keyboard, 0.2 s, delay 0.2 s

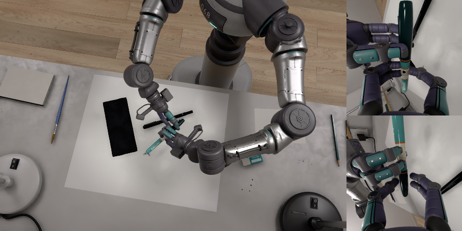R 7 797 236, 54 61 -59, -41 80 44, 17, tips 0 -14 96, 8 14 97, -8 14 97. L -24 802 211, -68 58 46, 35 80 -49, 6, tips 0 10 84, 8 -8 85, -8 -7 85. Camera 1624, 0 95 32, 100 0 0

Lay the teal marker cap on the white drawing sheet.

R> x17 thumb 0 2 0 index 0 -3 0 middle 0 -3 0 L> x6
